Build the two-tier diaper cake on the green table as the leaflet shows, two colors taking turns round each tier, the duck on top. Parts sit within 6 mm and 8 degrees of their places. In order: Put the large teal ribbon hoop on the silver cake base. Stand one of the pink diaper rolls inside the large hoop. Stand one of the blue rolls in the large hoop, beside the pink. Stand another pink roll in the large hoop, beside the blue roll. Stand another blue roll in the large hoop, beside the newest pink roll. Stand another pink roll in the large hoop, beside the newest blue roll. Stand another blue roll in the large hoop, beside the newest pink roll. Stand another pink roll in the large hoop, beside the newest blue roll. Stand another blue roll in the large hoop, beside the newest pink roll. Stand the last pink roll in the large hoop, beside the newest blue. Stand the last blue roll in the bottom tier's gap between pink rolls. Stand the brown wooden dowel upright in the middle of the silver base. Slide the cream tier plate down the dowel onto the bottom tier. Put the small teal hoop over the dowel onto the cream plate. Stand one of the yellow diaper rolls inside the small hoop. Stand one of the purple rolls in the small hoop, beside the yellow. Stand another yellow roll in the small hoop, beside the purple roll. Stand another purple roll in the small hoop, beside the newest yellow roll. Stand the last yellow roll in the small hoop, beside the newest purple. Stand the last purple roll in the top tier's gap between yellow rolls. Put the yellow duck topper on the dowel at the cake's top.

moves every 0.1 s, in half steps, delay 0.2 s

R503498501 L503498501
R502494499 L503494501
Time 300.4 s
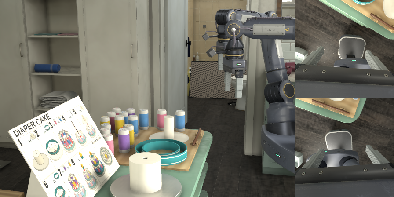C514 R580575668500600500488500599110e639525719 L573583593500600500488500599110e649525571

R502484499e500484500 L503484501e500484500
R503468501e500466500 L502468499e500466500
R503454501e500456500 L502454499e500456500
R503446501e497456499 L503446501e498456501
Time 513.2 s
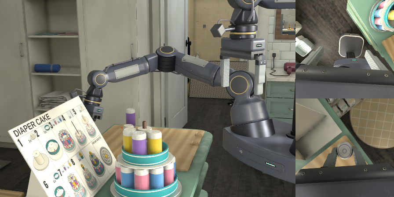C514 R433627607475594477433500574040e517557654 L557557490500600500450500586110e635499499

R526438495500494500500
R549430492500490500500
R571430487500482500500
R586438483499474498500
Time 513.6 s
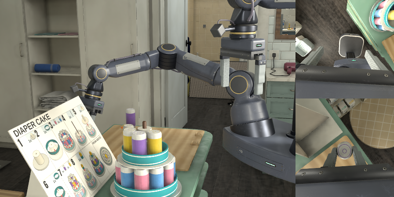C514 R436617606475594477431500572040e521550657 L556557490500600500450500586110e635498499

R593446478499470498504
R595446468500468500500e545460524
R585446455500468500500e531470513
R576444439499468498500e519474498
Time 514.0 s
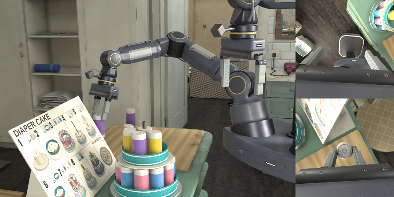C514 R453605603480594473419499558040e531540663 L557557490500600500450500586110e635498499

R567444428499468498500e504476485
R558448421499470498500e492482477
R550446413500470500500e482488468
R545448411500468500500
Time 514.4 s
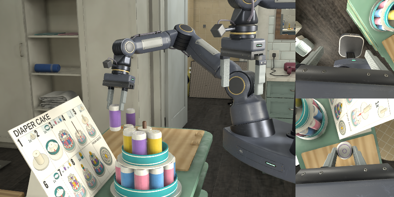C514 R469593590487594469407500538040e533534661 L557557490500600500450500586110e635498499

R539450412500470500500
R537450408500470500500
R536452406500470500500
R533454408498470501500e462506436
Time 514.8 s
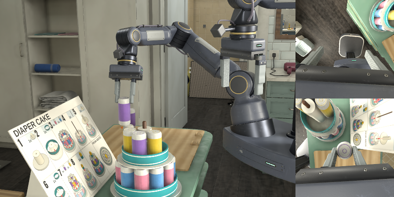C514 R477582571494594467401500516040e528532650 L557557490500600500450500586110e635498499

R532458412498474501500e464508435
R530466422500480500500
R524482440500490500500
R516496461498496501500
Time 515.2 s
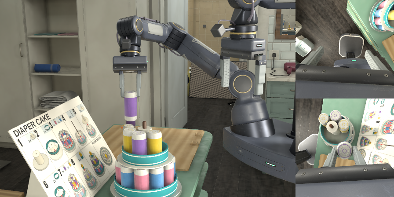C514 R484573551501594466400500496040e521533637 L557557490500600500450500586110e635498499

R508502483
hold
hold
hold
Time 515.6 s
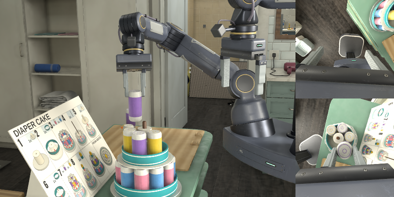C514 R487573544502594466400500492040e520533633 L557557490500600500450500586110e635498499

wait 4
R503500501
hold
hold
hold
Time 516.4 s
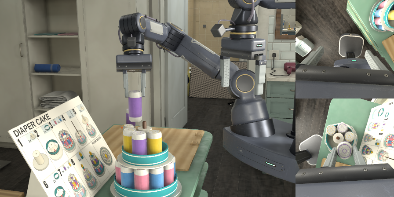C514 R487573544502594466400500492040e520533633 L557557490500600500450500586110e635498499

R501514502
R500534500
R500550500
R503560501e486526508
R503562501e486528508
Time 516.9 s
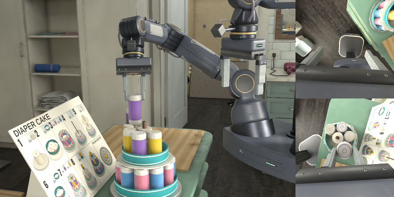C514 R486578544502594466400500492040e519535634 L557557490500600500450500586110e635498499

R503560501e487526505
R503558501
R503552501500500500500
R503542501
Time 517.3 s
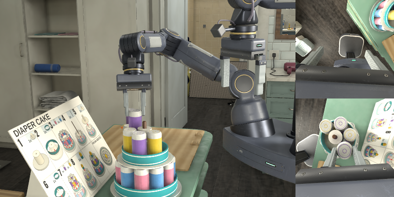C514 R486590544502594466400500492040e517539636 L557557490500600500450500586110e635499499

R503530501
R503514501
R503504501
hold
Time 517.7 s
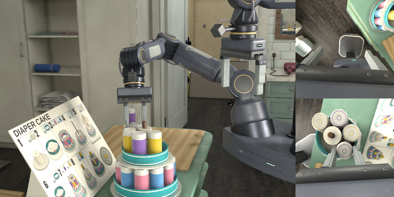C514 R486600544502594466400500492040e515543637 L557557490500600500450500586110e635499499

hold
R502498499500500500510
R502498499500500500506
hold
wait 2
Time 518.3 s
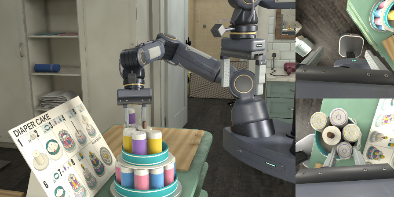C514 R486600544503594466400500492045e515543637 L557557490500600500450500586110e635499499

hold
hold
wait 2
R503474501
R502452504500500500513
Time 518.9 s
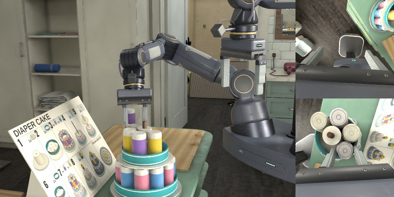C514 R486600544503594466400500492046e515543637 L557557490500600500450500586110e635499499

R501446517502502499500e511482506
R500458535502508499500e515484520
R493478564504518500500e527476538
R491498586509528501500e538472549
